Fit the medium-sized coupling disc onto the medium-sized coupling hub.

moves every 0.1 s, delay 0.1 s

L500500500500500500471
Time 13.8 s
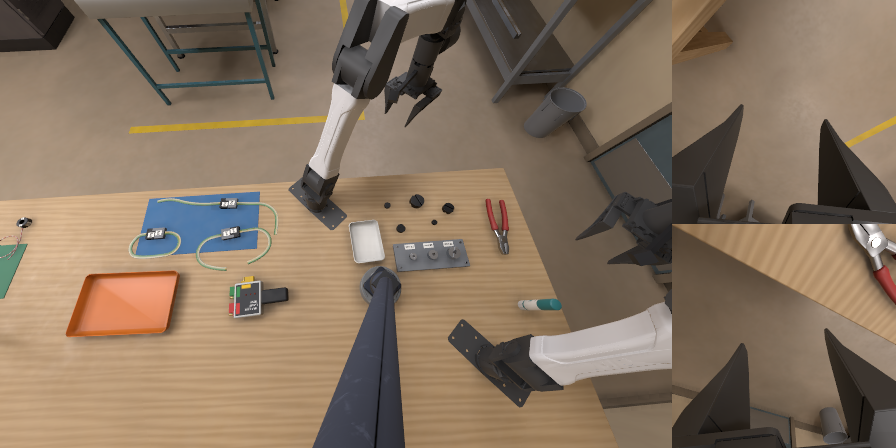C569 R652627282498600499429499571075 L547630386500600498429501570075

L503499493501496499500
L507498482503490497500
L507497464503485497500
L506493444504481497500
L507490432505478497500
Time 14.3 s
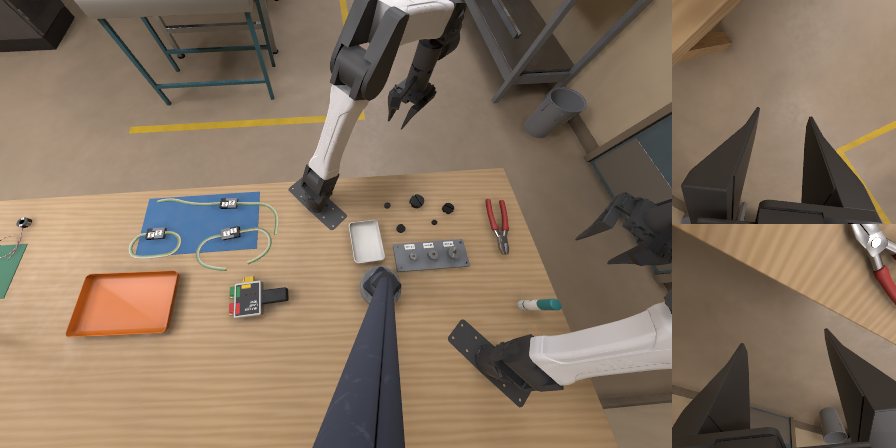C569 R652627282498600499429499571075 L548632380500600498425501566046

L507491426505476497500
L507495425504473497500
L506499427503472497500
L507503428502470497500
L510505429502470497500
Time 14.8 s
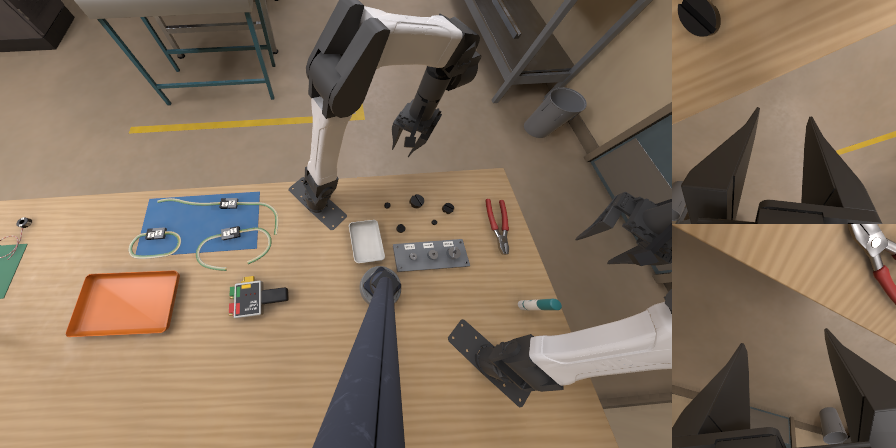C569 R652627282498600499429499571075 L549629351501600500413501549046

L512507429501469496500
L513508430501469495500
L511511431500472495500
L509515432500477495500
L505521440500483497500
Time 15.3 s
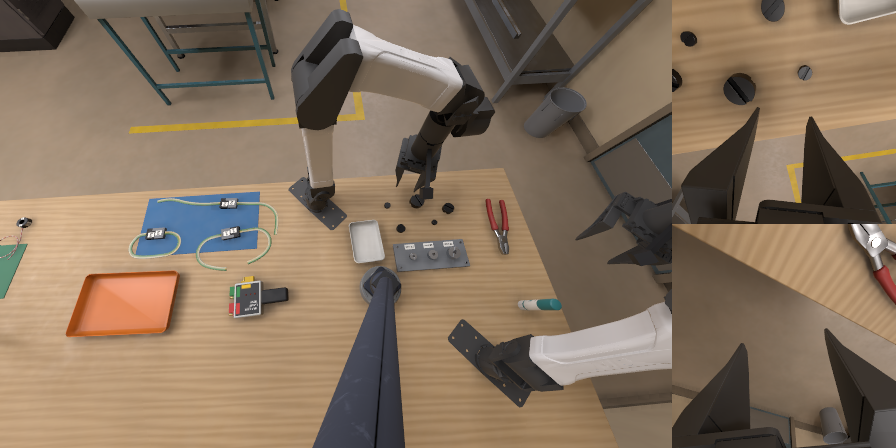C569 R652627282498600499429499571075 L551632322503600500404503527046

L501529451501488501500
L498530465502491503500
L497526479502494504500
L497521490
L498514497
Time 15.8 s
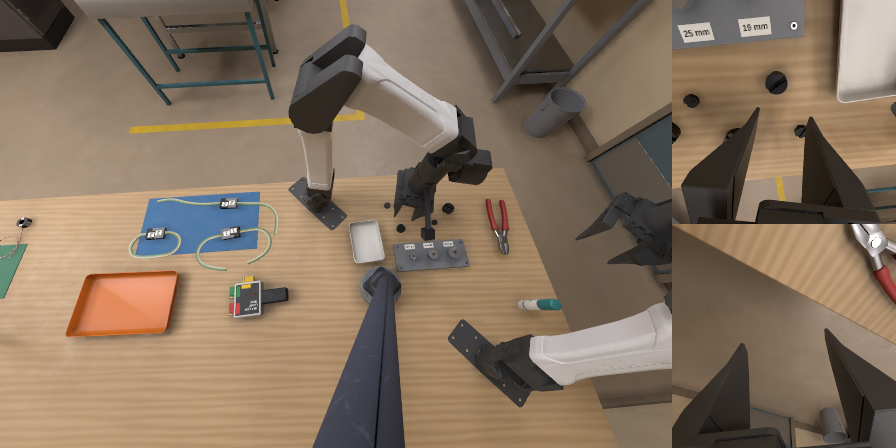C569 R652627282498600499429499571075 L549640305500600500402500519046

hold
hold
L502506499
L511509490499499496500
L519513482496499493500
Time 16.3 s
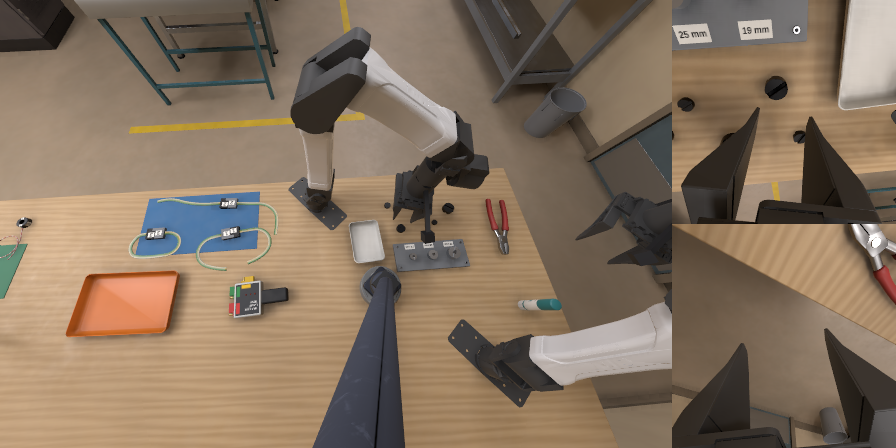C569 R652627282498600499429499571075 L549642305500600501401500517046

L516520480495499492500
L509526484
L499527491497499497500
L494524496498499499500
L494519498499499500500
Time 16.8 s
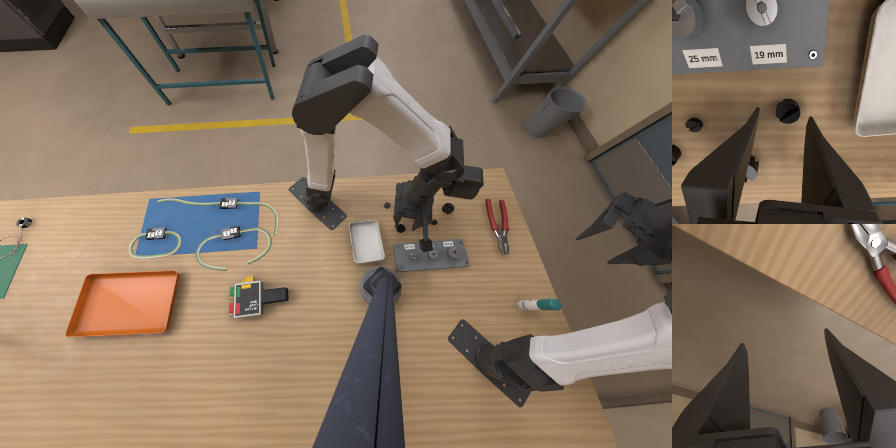C569 R652627282498600499429499571075 L552647300506600498402506517046

L495513498
L497509497
hold
L499504497
hold
